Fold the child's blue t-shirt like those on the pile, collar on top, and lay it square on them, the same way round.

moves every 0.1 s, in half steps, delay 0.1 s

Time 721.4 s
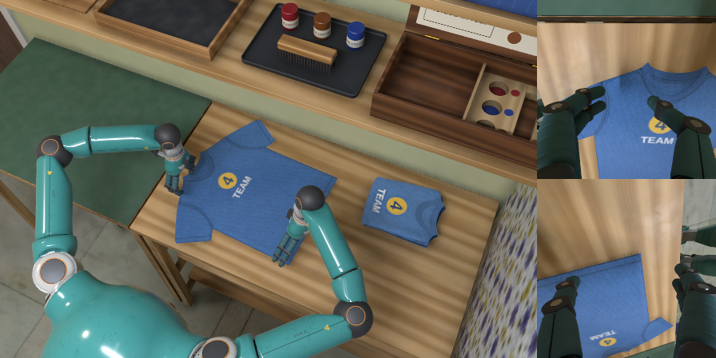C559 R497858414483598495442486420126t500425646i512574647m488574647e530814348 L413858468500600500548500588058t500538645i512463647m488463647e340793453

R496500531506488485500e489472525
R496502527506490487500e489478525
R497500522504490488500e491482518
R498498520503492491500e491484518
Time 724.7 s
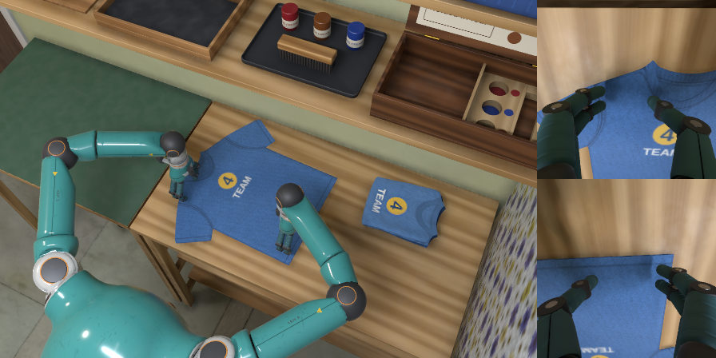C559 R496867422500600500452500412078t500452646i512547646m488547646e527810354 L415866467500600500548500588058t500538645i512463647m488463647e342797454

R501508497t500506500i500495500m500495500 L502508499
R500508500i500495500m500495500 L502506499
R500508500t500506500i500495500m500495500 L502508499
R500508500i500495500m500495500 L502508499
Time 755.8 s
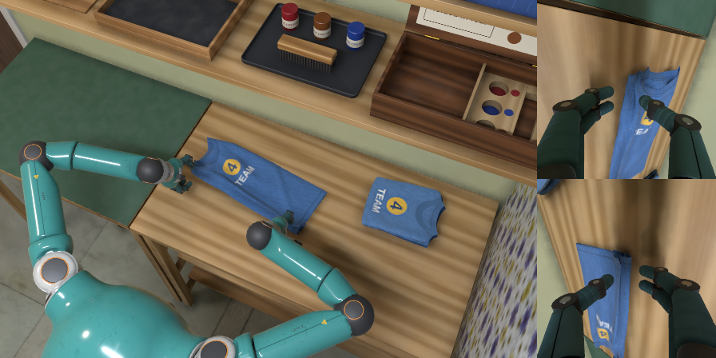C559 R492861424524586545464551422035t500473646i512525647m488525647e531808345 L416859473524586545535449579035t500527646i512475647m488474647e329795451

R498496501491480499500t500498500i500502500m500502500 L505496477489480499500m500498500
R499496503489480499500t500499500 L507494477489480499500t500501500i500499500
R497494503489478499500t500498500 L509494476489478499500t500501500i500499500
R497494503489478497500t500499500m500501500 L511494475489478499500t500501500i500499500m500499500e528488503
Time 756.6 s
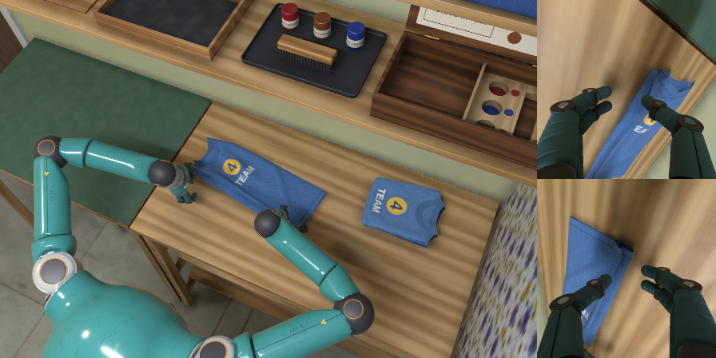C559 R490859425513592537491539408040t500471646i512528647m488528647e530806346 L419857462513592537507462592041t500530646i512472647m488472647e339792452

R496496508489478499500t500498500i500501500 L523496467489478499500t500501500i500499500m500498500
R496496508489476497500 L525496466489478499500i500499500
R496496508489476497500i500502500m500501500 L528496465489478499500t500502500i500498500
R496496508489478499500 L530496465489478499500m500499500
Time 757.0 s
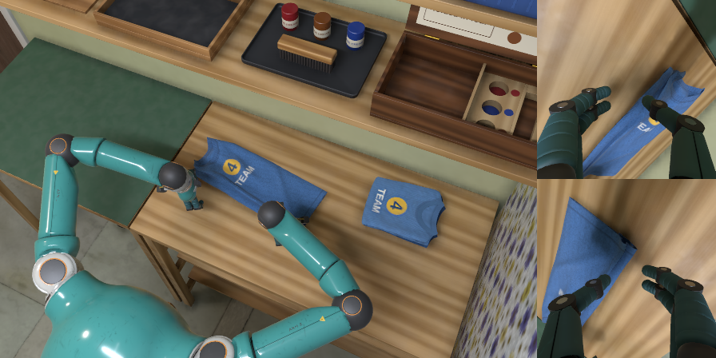C559 R489858426508595531508531405043t500469646i512529647m488529647e529805348 L424856455507595531491470595043t500531646i512471647m488470647e348792453

R499498509489478499500t500499500m500502500 L532498464489478499500t500502500i500498500m500499500
R497498511489478497500 L534498463489478497500e545494495
R497498511489478497500t500498500i500502500m500502500 L536498463491478497500m500498500
R497496511489478499500 L538498462491478499500t500501500i500499500
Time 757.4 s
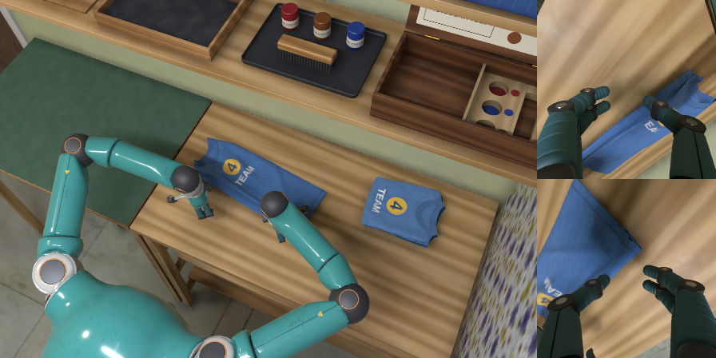C559 R488858428504597523527521406046t500468646i512531647m488531647e527805353 L432856446503597523472479594046t500532646i512469647m488469647e360791452

R498498513489478499500t500498500m500502500 L538498462489478499500t500501500i500498500m500498500
R499500515491480499500 L540498463489480499500
R499500515491480499500i500501500 L540500463491480499500t500502500m500498500
R497498516491480499500t500499500 L540500461491482499500m500499500
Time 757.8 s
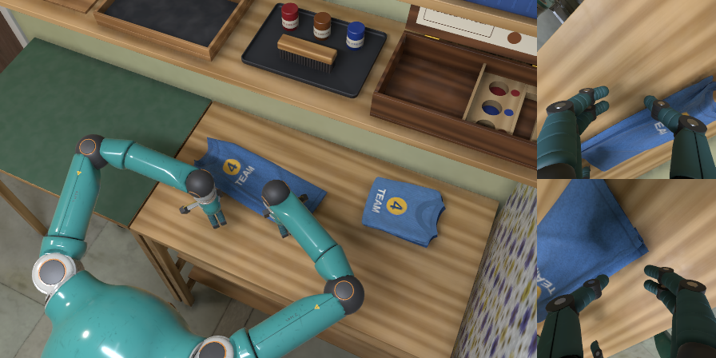C559 R488858431501599516540515410049t500466646i512532647m488533647e525805357 L440855438501599516459485590049t500533646i512468647m488468647e369792451

R499498515491482499500t500498500i500502500m500501500 L540498463491482499500t500502500i500499500m500498500
R499498515491482499500e485494524 L540498463491482499500m500499500
R499500515491482499500m500502500e483490525 L541500465491484499500t500502500i500498500m500498500
R499500515493484498500e484494522 L539500466491484499500t500501500
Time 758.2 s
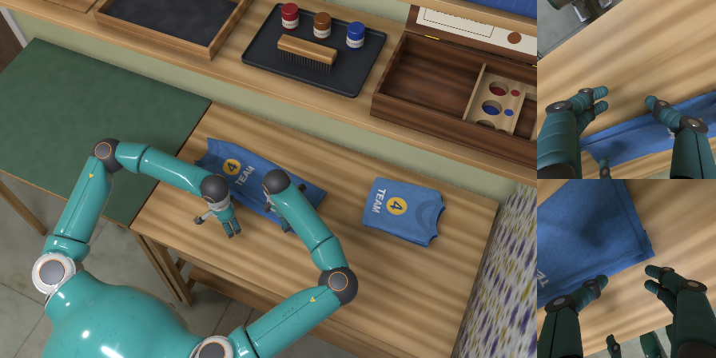C559 R488857434500600509553508416051t500465646i512534647m488533647e522805363 L449855429499600510446491584051t500535646i512467647m488466647e379793448

R499500515494486500500t500499500i500502500m500502500e484498522 L540500468493484498500t500502500i500498500
R499502515494486500500e486506522 L536502469493486498500t500501500m500499500
R499500515493486498500t500498500m500502500e484504522 L535500471493488498500t500502500i500498500m500498500
R501500515493488498500 L532500475496488499500t500501500
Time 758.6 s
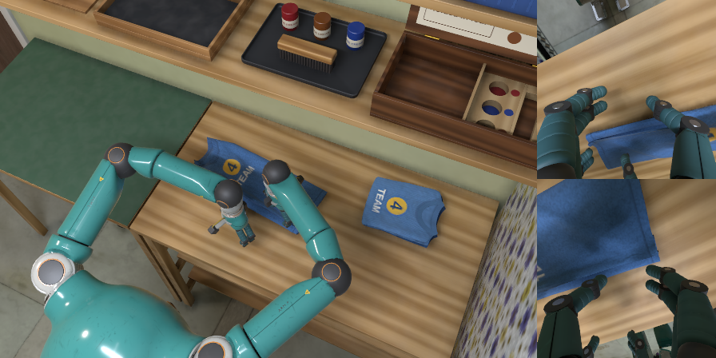C559 R487858438499600503564503423054t500464645i512535647m488535647e518805369 L458856421499600503436497577054t500537645i512465647m488465647e389794444

R499494515496490499500 L530496477496490499500m500499500
L516502486497494499500
hold
hold
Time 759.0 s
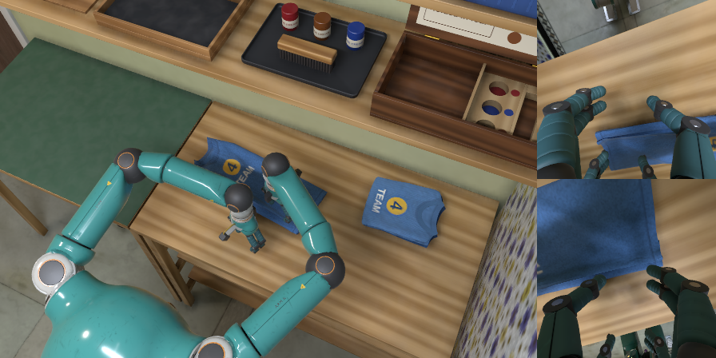C559 R487857440500600500569500427056t500463645i512535647m488536647e516805371 L463855417500600500431499573056t500537645i512464647m488464647e393794442

hold
hold
B504499504
B515498514
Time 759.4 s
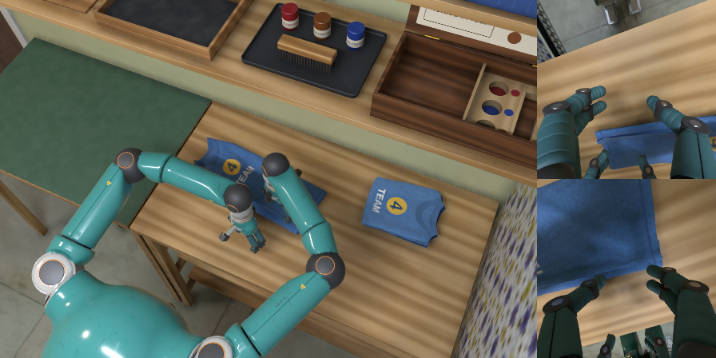C559 R487857440500600500569500427056t500463645i512536647m488536647e516805372 L463855418500600501431500572056t500537645i512464647m488464647e393794442

B530496529
B544495541
B552494548
B552494549
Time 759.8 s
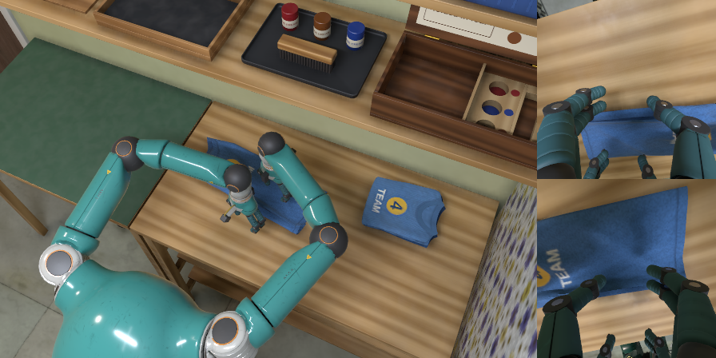C559 R484857461500600500575500434056t500463645i512536647m488536647e519805391 L462855436500600501424500565056t500537645i512464647m488464647e391794451

B546494544
B536495534
B521497521
hold
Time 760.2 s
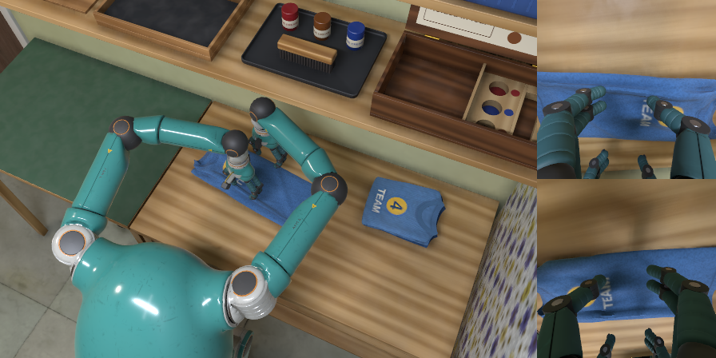C559 R478858488500600500583500444056t500463645i512536647m488536647e520805424 L459855461500600500417500556056t500537645i512464647m488464647e385794467

hold
hold
hold
hold
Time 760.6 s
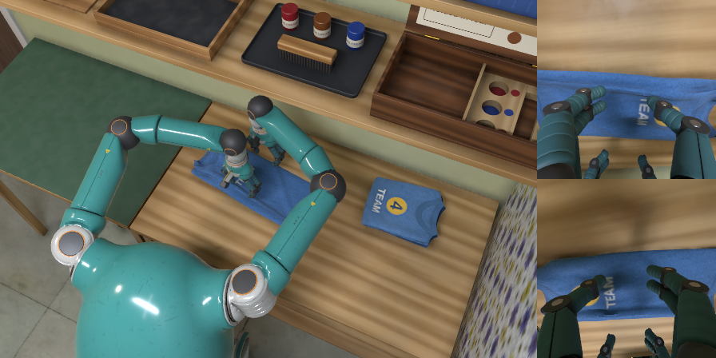C559 R477857487500600500583500444056t500463645i512536647m488536647e520805427 L459855460500600501417500555056t500537645i512464647m488464647e385794468

hold
hold
hold
hold
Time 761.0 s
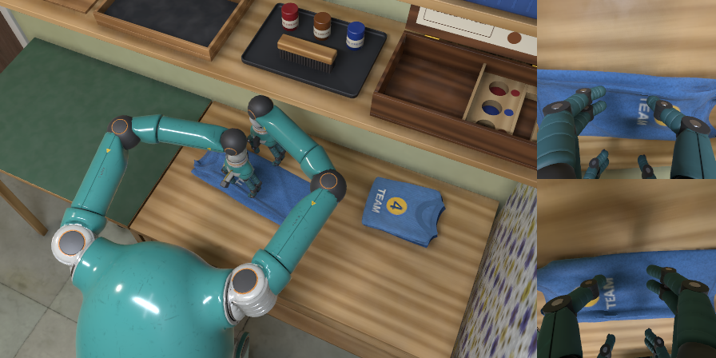C559 R477857488500600500583500444056t500463645i512536647m488536647e520805427 L459855460500600501417500555056t500537645i512464647m488464647e385794468

R500506500 L500506500
R499514498 L500514500
R499520498 L502520499
R500522500 L502522499
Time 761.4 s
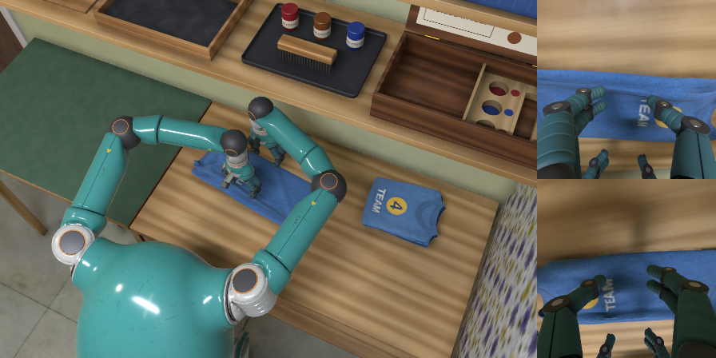C559 R477860487500600500583500444056t500463645i512536647m488536647e521806427 L459858460500600501417500555056t500537645i512464647m488464647e385796469

R500522500 L503524501
R499524498 L501526502
R499526498 L501526502
R499526498 L502526499
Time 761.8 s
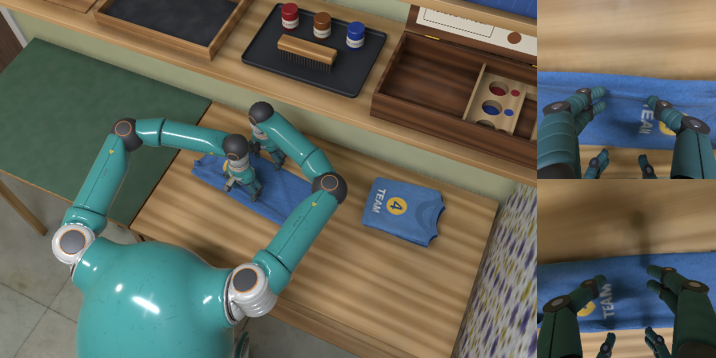C559 R477865487500600500583500444056t500463645i512536647m488536647e521809427 L459863461500600501417500555056t500537645i512464647m488464647e385799469

R499524498 L502524499
R499522498 L502522499
R499520498 L500520500
R499516498 L500516500
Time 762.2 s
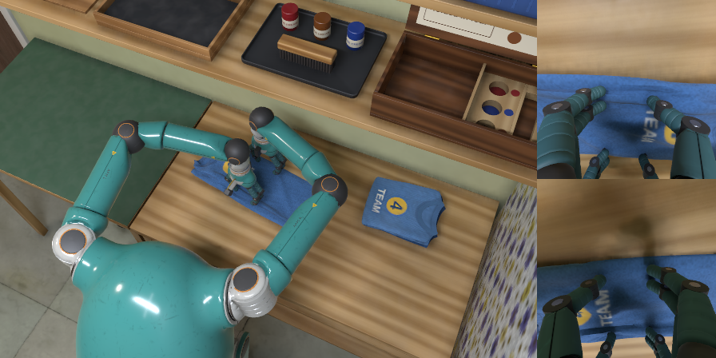C559 R477870487500600500583500444056t500463645i512536647m488536647e521811427 L460868461500600500417500555056t500537645i512464647m488464647e386801469

R500508500 L500510500
hold
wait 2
R500502500 L500502500
R500504500 L500504500
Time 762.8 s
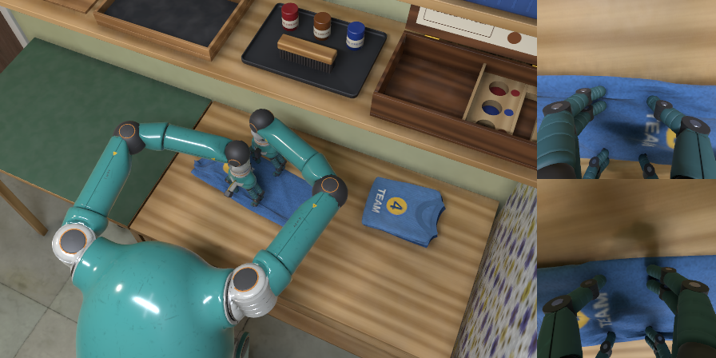C559 R477871487500600500583500444056t500463645i512536647m488536647e521812427 L459869461500600500417500555056t500537645i512464647m488464647e386802469

R500506500 L500506500
L500506500
R500504500i500501500 Lm500499500
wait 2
R500504500499498498500 L501506502498500501500
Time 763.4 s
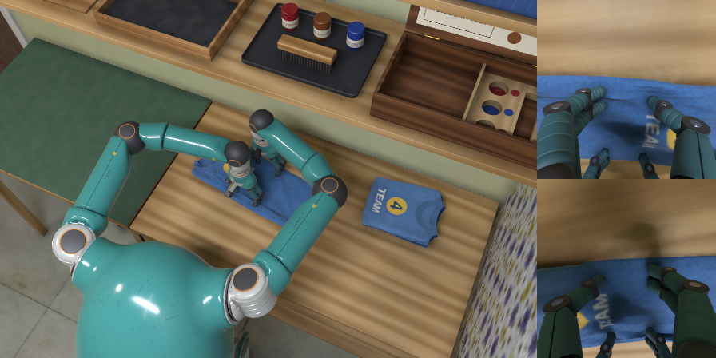C559 R477872487500600500583500444056t500463645i512536647m488536647e521812427 L460870461500600500417500555056t500537645i512464646m488464646e386802470

Ri500501499 L501506502497500499500i500499500
R500506500499500498500
L500506500499500498500
Ri500501500
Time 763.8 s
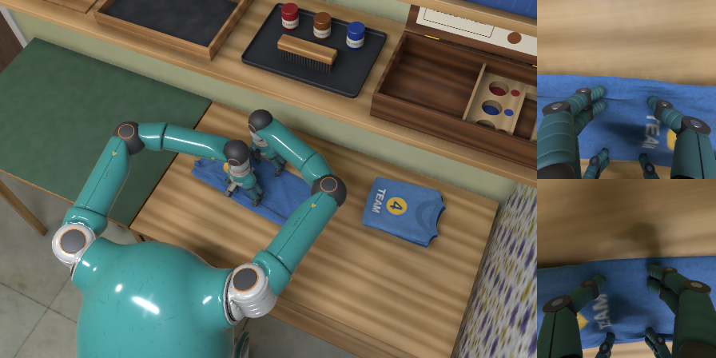C559 R477872487501600500583499445056t500463645i512536646m488536647e521812427 L460870461502600499417502555057t500538645i512464646m488464646e385803470

hold
Rt500502500i500498501m500498500 Lt500497500i500502500m500502500
Rt500508499i500494500m500494499 Lt500491499i500506500m500506500
Rt500517497i500487499m500487498 Lt500482496i500513498m500513498
Rt500523494i500483496m500482496 Lt500476493i500518496m500518496
Rt500518495i500485497m500484497 Lt500481495i500516497m500516497
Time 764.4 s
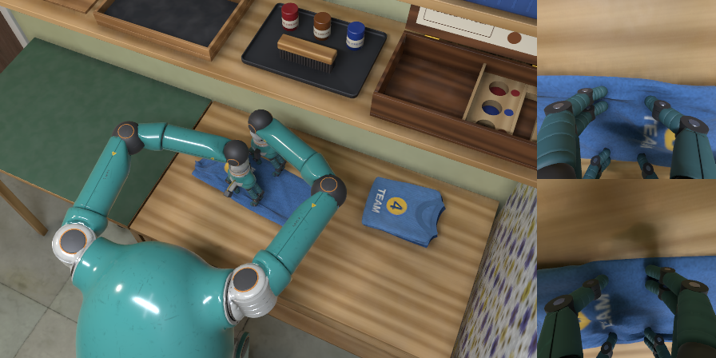C559 R477872487501600500583499445045t500469645i512532646m488532646e521812427 L460870461502600499417502555045t500531644i512468646m488468646e385803470

Rt500509499i500491499m500491499 Lt500492499i500509499m500509499
Rt500501502i500497501m500496501 Lt500500502i500503501m500503501
Rt500498502i500500501m500500501 Lt500503503i500500501m500500501
Rt500493503i500504502m500504502 Lt500507503i500496502m500496502
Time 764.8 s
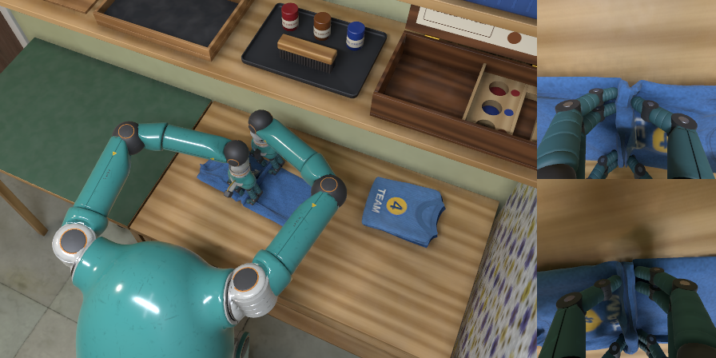C559 R477872487501600500583499445016t500485642i512518644m488519644e521812427 L460870461502600499417502555016t500515641i512482644m488482644e385803470

Rt500488503i500509502m500508502 Lt500512503i500491502m500491502
Rt500487503i500510502m500510502 Lt500513503i500490502m500489502
Rt500488502i500509501m500510502 Lt500512503i500490502m500489502
Rt500491502i500507501m500508502 Lt500510502i500492501m500491501
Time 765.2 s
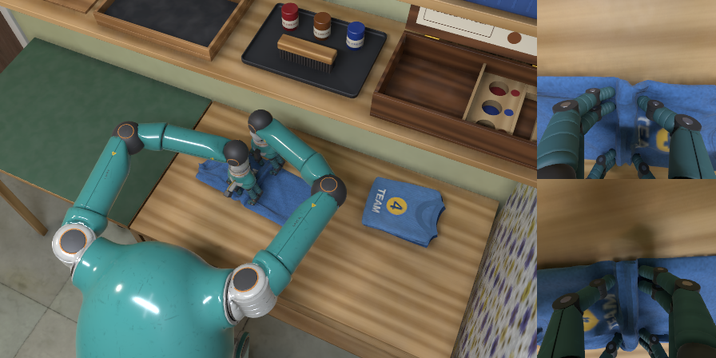C559 R477872487501600500583499445033t500475645i512526646m488525646e521812427 L460870461502600499417502555032t500525644i512475646m488475646e385803470

Rt500493501i500505501m500507501 Lt500509501i500493501m500493501
R503506501t500494501 Lt500507501i500495501m500495501
R503506501497500499500t500504499i500497499m500498499 Lt500497500i500502500m500502500
Rt500515496i500489497m500488497 Lt500482496i500514497m500513497
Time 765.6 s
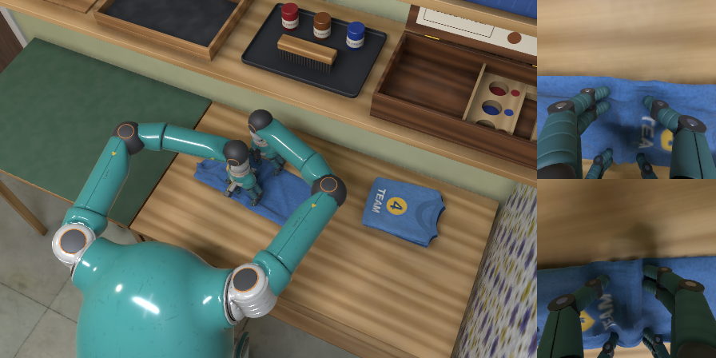C559 R477872487501600500583499445045t500468646i512530647m488530647e521812427 L460870461502600499417502555045t500531645i512469647m488469647e385803470

Rt500527491i500480494m500479495 Lt500468488i500525493m500524493
R502506499500500500500t500531487i500476492m500475492 Lt500464482i500530489m500529489
Rt500525489i500479493m500479493 L500504500t500475487i500523492m500523492
Rt500512496i500488497m500487496 Lt500488496i500514496m500513497
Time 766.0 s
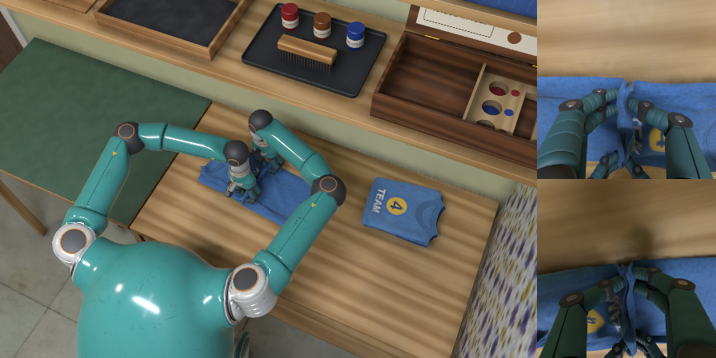C559 R477873486502600499583498445004t500492639i512513642m488513642e521812428 L460871461502600499417502555004t500508638i512487642m488487642e385803470

Rt500508498i500491499m500490498 Lt500491498i500511498m500510499
Rt500503500i500495499m500494499 Lt500496500i500506499m500506499
Rt500488506i500506503m500506503 Lt500512506i500494503m500494503
Rt500486506i500507503m500507503 Lt500514506i500493503m500492503
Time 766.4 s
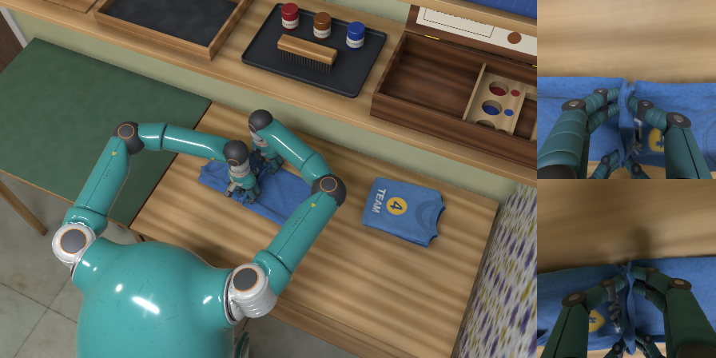C559 R477872486502600499583498445006t500489641i512513644m488513644e521812428 L460870461502600499417502555006t500510641i512487644m488487644e385803470

Rt500492504i500504502m500504502 Lt500508504i500496502m500496502
Rt500507498i500494499m500495499 Lt500495498i500504499m500504499
Rt500517493i500486495m500487495 Lt500485494i500512496m500511496
Rt500520491i500484494m500484494 Lt500482492i500514495m500514495
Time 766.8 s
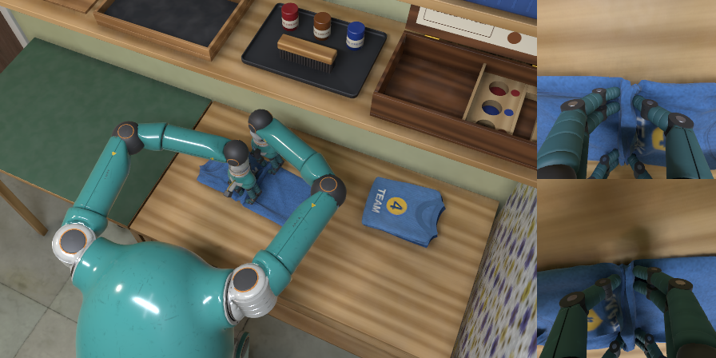C559 R477872487502600499583498445007t500489643i512513645m488513645e521812428 L460870461502600499417502555008t500512643i512487645m488487644e385803470

Rt500518491i500485494m500484494 Lt500483492i500514495m500514495
Rt500518491i500485494m500484494 L500504500t500480489i500517493m500517493
Rt500522487i500482491m500480491 Lt500476486i500520491m500520491
Rt500529481i500476487m500474487 Lt500471481i500525487m500524488
Rt500530479i500475486m500473486 Lt500470480i500526487m500525487
R498504501 Lt500470479i500526486
Rt500530479i500475486
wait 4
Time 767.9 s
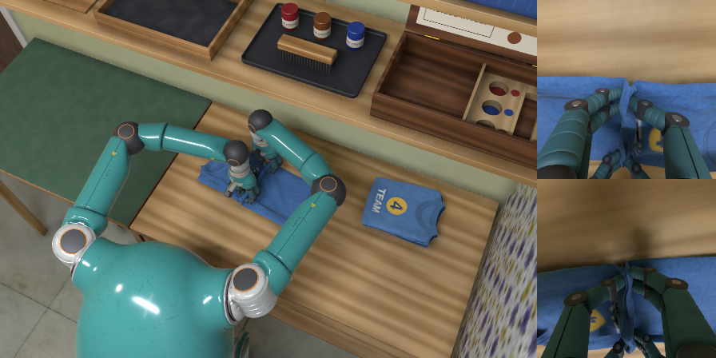C559 R477872486502600499583498445002t500491642i512510644m488512645e520812428 L460870461502600499417502555003t500509642i512489645m488490644e385803470

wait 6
R498494501 L499496503501500502500
R495486504501500502500 L497486505
R493480504503500503500 L496478506501500502500m500525486
R493476504 L495476504501500504500
R495472504501500504500 L495474504503500503500
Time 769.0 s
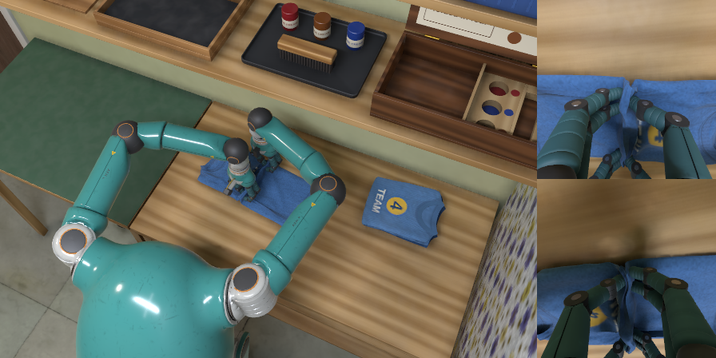C559 R476869487500600500584500445002t500491642i512510644m488512645e520810428 L459867462500600499417501555003t500509642i512489645m488490644e385801470

R493472504501500504500 L493472504503500503500
R493472504503500503500 L492470507503500503500
R491470505503500503500 L492468507501500504500
R491468505504500505500 L491468505502500506500
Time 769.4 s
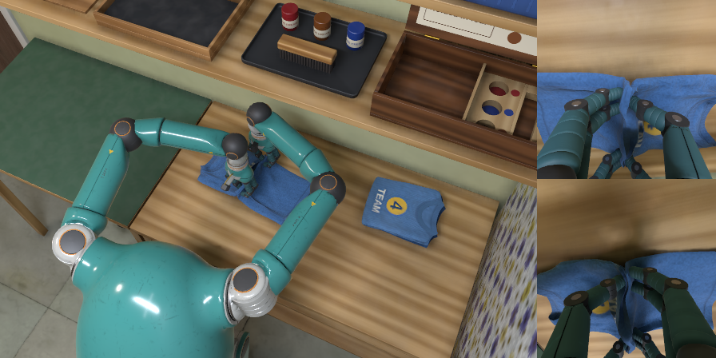C559 R474863488498600502584503445002t500491642i512510644m488511645e520808428 L457861463498600502417497555003t500509642i512489645m488490644e384797469

R489466506502500506500 L491468505504500505500
R489466506502500506500 L491466505504500505500
R488466508504500507500 L487464506504500507500
R487464506506500506500 L488464508505500509500
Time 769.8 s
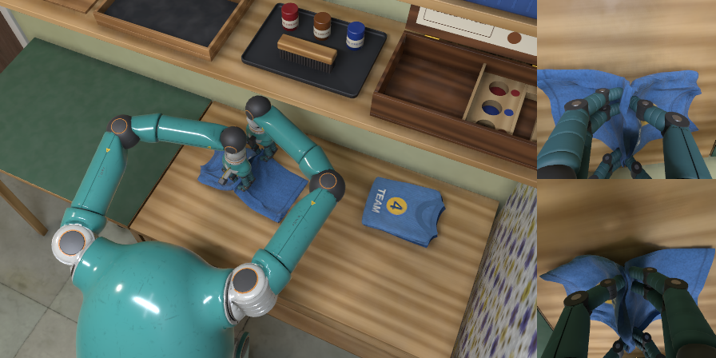C559 R472856489494600503583507445002t500491642i512510644m488511645e519806428 L455854464495600504417493555003t500509642i512489645m488490644e384793468

R489464506505502509500 L488464508505500509500
R487464506505500509500 L487464506505500509500
R486464509505500509500 L486464509507500508500
R485462507505500509500 L486464509508500510500
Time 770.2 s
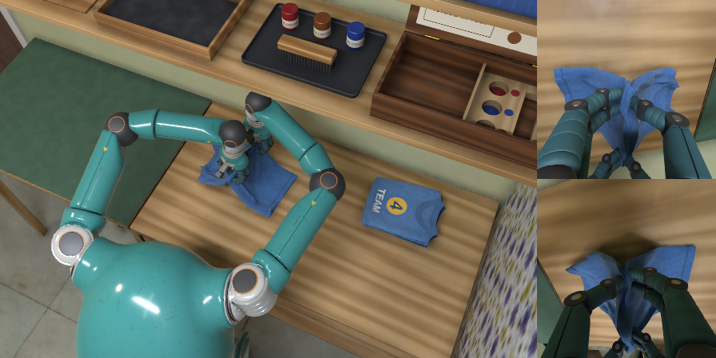C559 R469847491488599508583515446002t500491642i512510644m488511645e519803428 L452845466488599508418485555003t500509642i512489645m488490644e385787466

R487462506508500510500 L488464508506500511500i500526486e505464484
R489464506508500510500i500475487 L489464506505500509500e506454479
R489464506505500509500 L489462506507500508500m500525487e504462482
R491464505505500509500 L489464506505500509500e506474485
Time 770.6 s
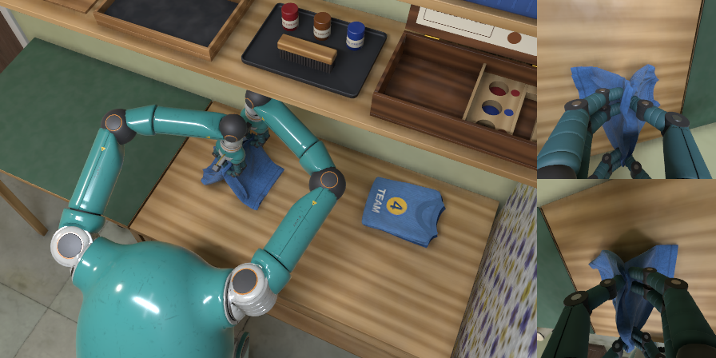C559 R466839493480597513581523446002t500491642i512510644m488511645e519800427 L449837467481597513419477554002t500509642i512489645m488490644e386778462

R491466503505502509500 L489466504505500509500e506468481
R492466501504504507500 L491466503505502509500e505462477
R493466498504504507500t500531479 L490466501505504509500e502472482
R493468498504504507500 L489466499504506507500e500478487
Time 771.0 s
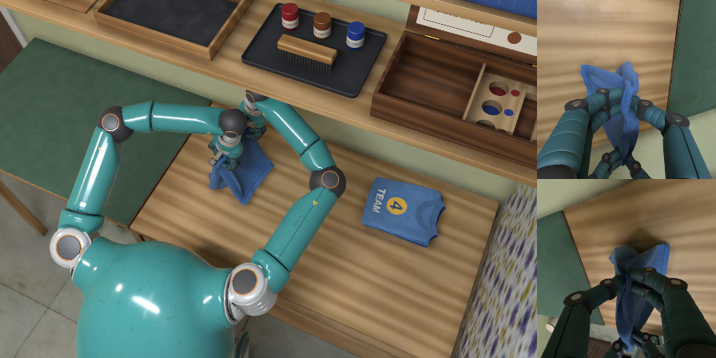C559 R464831494475595517579530446002t500491642i512509644m488511645e520798426 L446829468475595517421470554002t500509642i512489644m488491644e387772458

R492470496504506507500 L489468499506506506500
R494468496506506506500 L489470499506506506500
R496472493506506506500 L489474499504506507500
R496474493504506505500 L491474499504506505500
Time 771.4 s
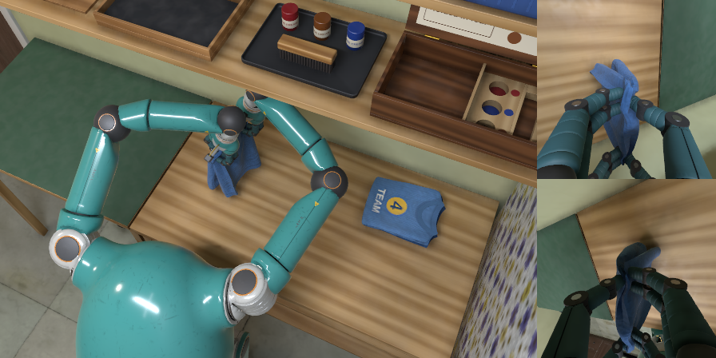C559 R462824493471593522575536444002t500490643i512509644m488511645e521796424 L444822468471593522425464556002t500509642i512489644m488491644e386768456

R496476495502506506500m500474486 L491476499504506505500
R494480496502504506500 L491478499504504505500
R496484495503504503500 L493482498503504503500
R499490496t500532478 L497490499
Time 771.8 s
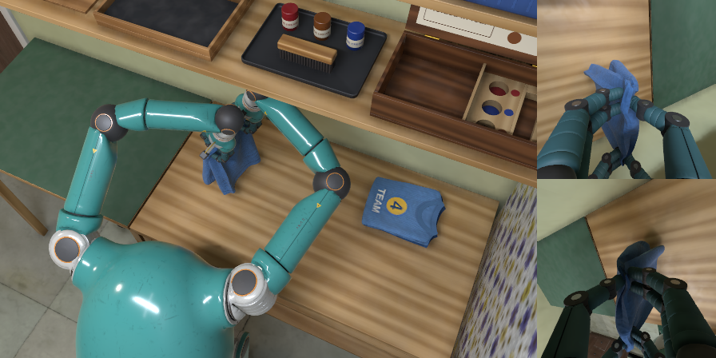C559 R461819492469592525571540442002t500490643i512509644m488510645e522794423 L442817468469592526429460557002t500509642i512489644m488491644e385765455

R500496500
L500500500
hold
hold
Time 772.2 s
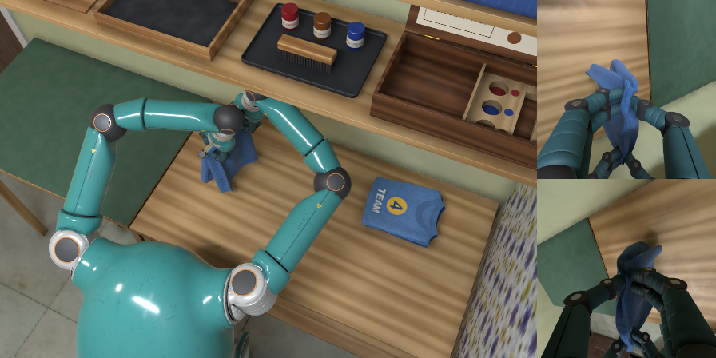C559 R461818492469591526571540442002t500490643i512509644m488511645e522794423 L442816468469591526429459558002t500509642i512489644m488491644e385765455

hold
hold
hold
hold
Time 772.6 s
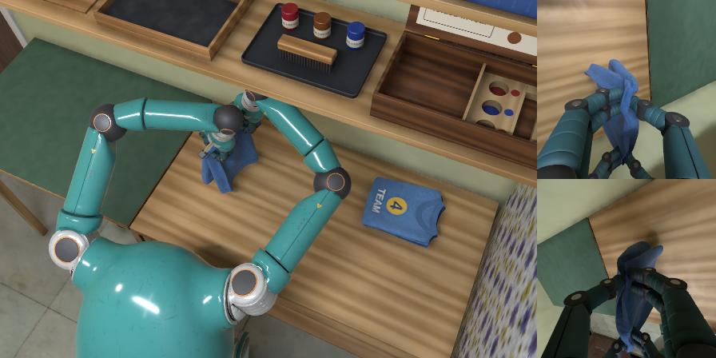C559 R461818492469591526571540442002t500490643i512509644m488511645e522794423 L442816468469591526429459558002t500509642i512489644m488491644e385765455

hold
hold
hold
hold
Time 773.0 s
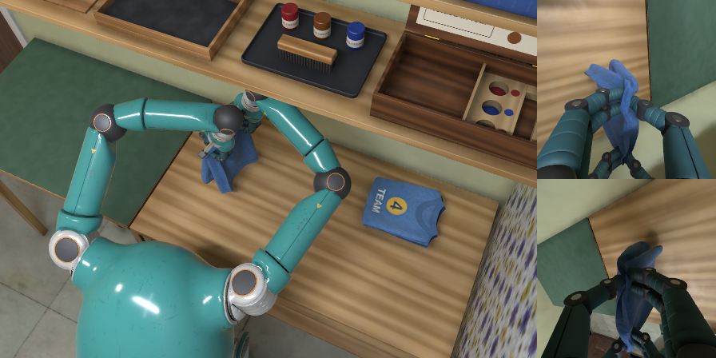C559 R461818492469591526571540442002t500490643i512509644m488511645e522794423 L442816468469591526429459558002t500509642i512489644m488491644e385765455

hold
hold
hold
hold
hold
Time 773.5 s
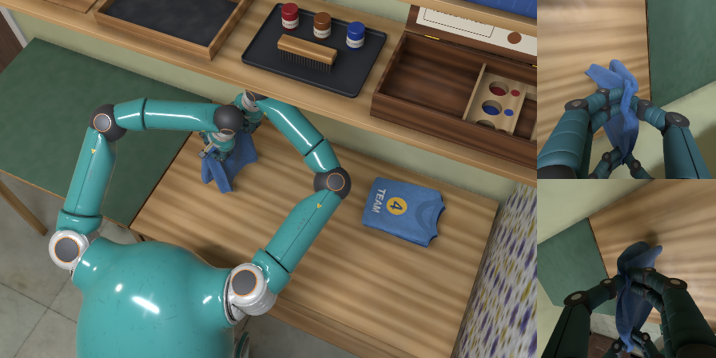C559 R461818492469591526571540442002t500490643i512509644m488511645e522794423 L442816468469591526429459558002t500509642i512489644m488491644e385765455

hold
R501498496501504502500 L496498499501504502500
R499496492501510502500 L493496498501510502500
R499496490501512502500 L491496499501512502500
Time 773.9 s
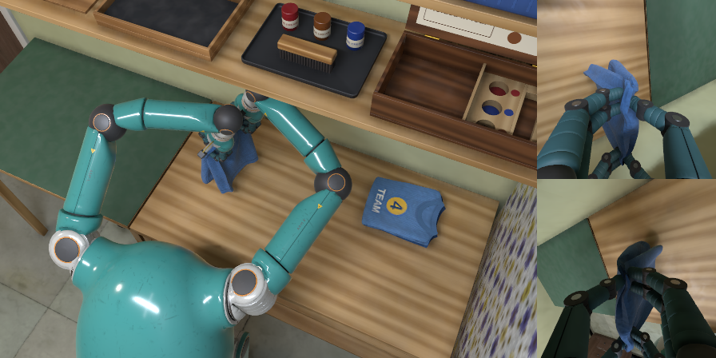C559 R461818491469591527569541440002t500490643i512509644m488511645e523794423 L441816468469591527431459559002t500509642i512489644m488491644e385765455

R499496490503512501500 L491496499501512502500
R501496489503514501500 L489496497503514501500
R502494487501516504500 L489494497503514501500
R499494485501516504500 L489494497503516503500
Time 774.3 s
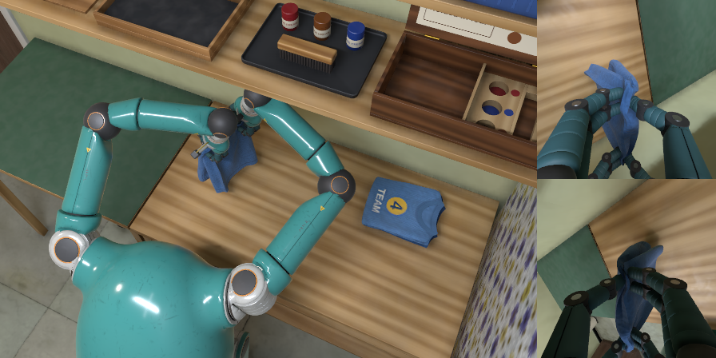C559 R461817489471590531562543434002t500490643i512509644m488510644e525793421 L439815468471590531438457566002t500509642i512489644m488491644e382764455

R499496485503516501500 L489494497503516503500
R499496485503516501500e508486487 L487494500501516502500
R499494484503518501500 L487496500501518502500
R499494484503520503500m500474486 L487496500503520501500
